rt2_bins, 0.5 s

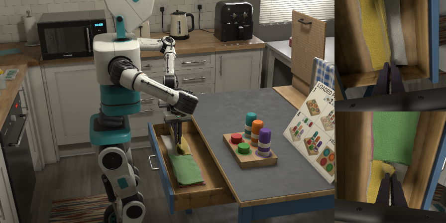R 308 -123 795, 0 0 -100, -100 -2 0, 5. L 305 70 796, 0 0 -100, -100 -2 0, 5. Base. Camera 3 -1851 1776, 13 90 -42, 99 -16 -3

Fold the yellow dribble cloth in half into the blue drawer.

0 112 128 111 130 128 128 243 112 128 111 128 128 128 243 128 128 128
